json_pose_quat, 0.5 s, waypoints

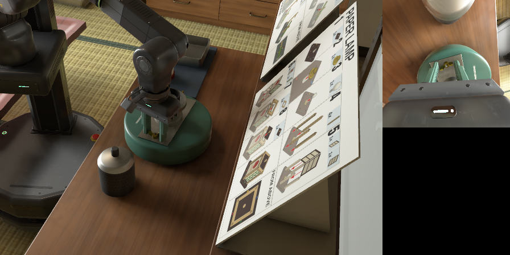R 485 511 82, -1 0 -100, -53 -85 0, 39. Camera 1293 582 849, -74 2 -68, -2 100 5
{"arm": {"position": [0.485, 0.511, 0.082], "rotation": [0.001, 0.961, -0.278, -0.003], "gripper": 0.039}}

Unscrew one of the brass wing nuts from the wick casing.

{"arm": {"rotation": [0.000, 0.637, -0.771, -0.003]}}
